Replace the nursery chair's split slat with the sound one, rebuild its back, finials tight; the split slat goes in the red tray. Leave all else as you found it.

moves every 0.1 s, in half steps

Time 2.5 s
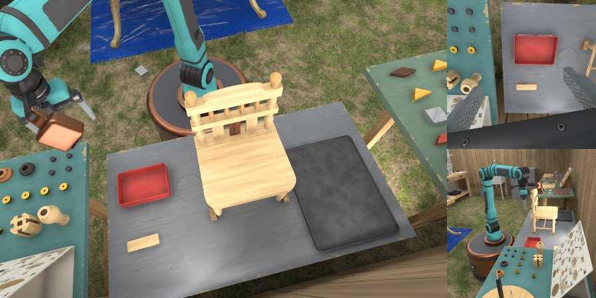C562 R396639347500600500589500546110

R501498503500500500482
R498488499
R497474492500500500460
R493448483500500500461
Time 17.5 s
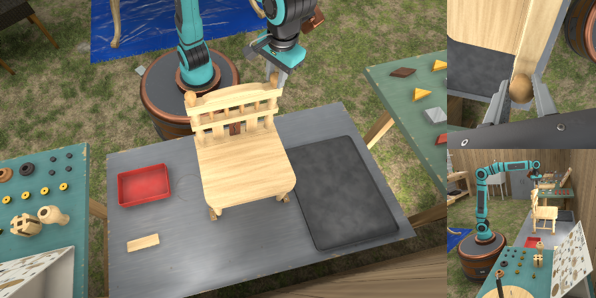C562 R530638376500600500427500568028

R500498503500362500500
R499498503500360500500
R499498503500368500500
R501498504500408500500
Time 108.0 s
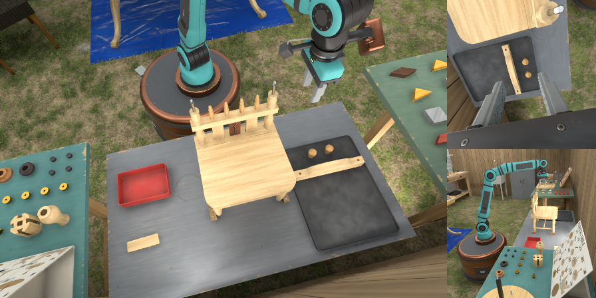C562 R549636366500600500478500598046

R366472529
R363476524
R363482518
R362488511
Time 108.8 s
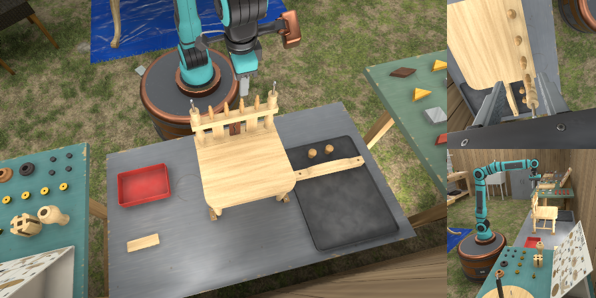C562 R506633370501600500478500598046

R459500499
hold
hold
hold
E502502
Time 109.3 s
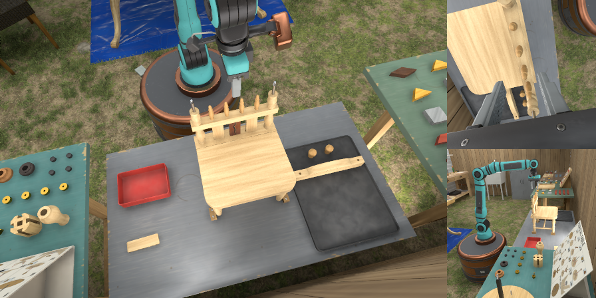C562 R503633369500600500478500598046

E516518
E542548
E573584
E599613
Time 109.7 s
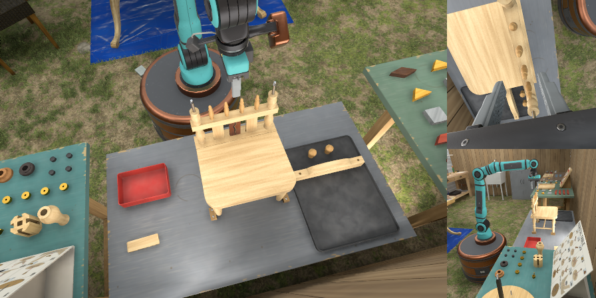C562 R503633369500600500478500598046

E611627
E607622
E586598
E554561
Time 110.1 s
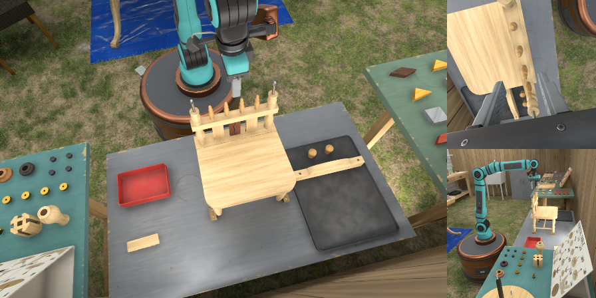C562 R503633369500600500478500598046

hold
hold
hold
hold
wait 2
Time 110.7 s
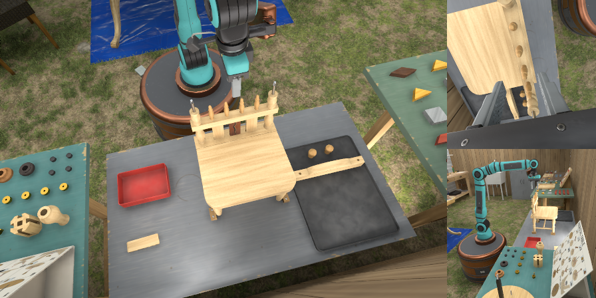C562 R503633369500600500478500598046

R498516502
R498538502500498500497
R497572503
R497594503
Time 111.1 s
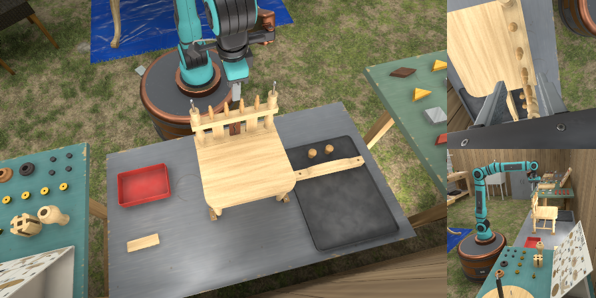C562 R503639369500600500477500597043

R499612504
R500614502
R500602502
R498586501
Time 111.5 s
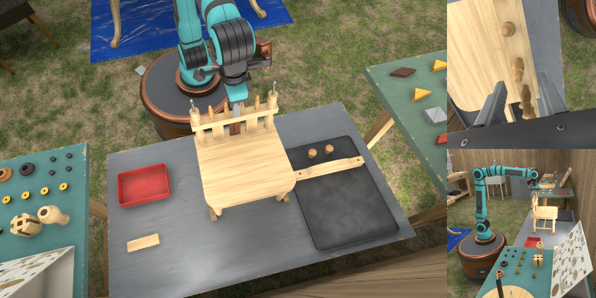C562 R503659369500600500477499597043

R497562503
R497544503
R499522504
hold
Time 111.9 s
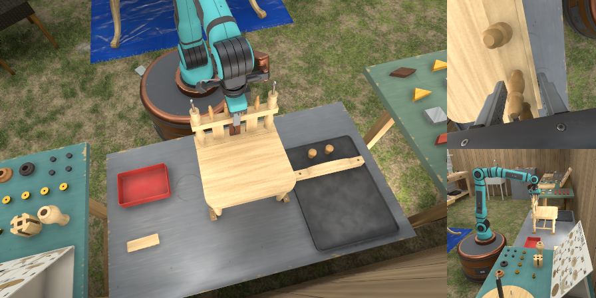C562 R502668369500600500477500597043

hold
hold
R498496501498500500492
R498496501498502500489
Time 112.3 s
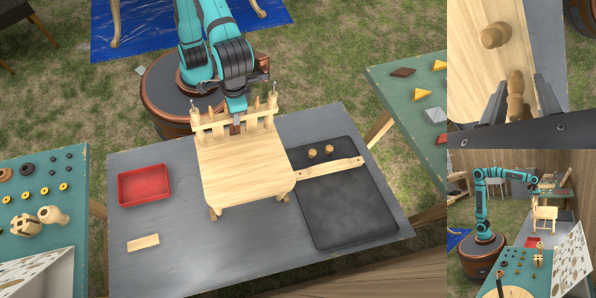C562 R503669369500600500477500597032

hold
hold
hold
R500498502500500500497
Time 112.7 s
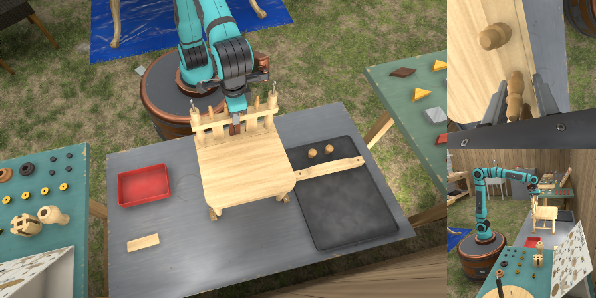C562 R502668369500600500478500598029

hold
R500498502500500500496
hold
R498498502500500500490
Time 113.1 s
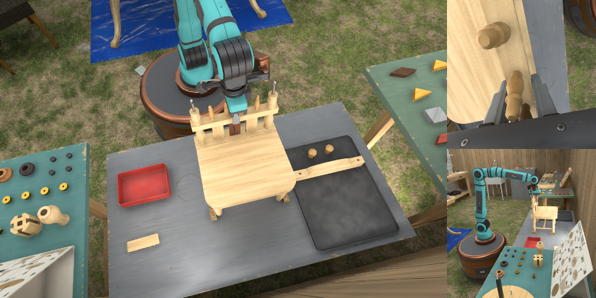C562 R503669369500600500478500598027

R498498502500500500490
R498498502500500500490
hold
hold
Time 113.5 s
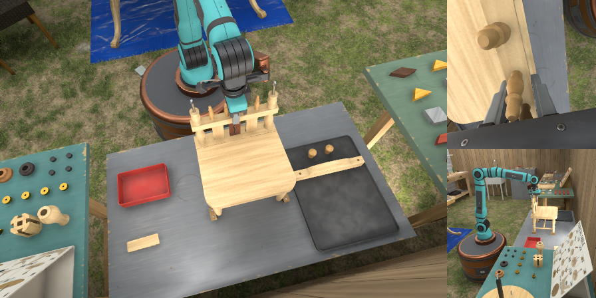C562 R502669369500600500478500598027

hold
hold
R500488502
R500478502
R500462502
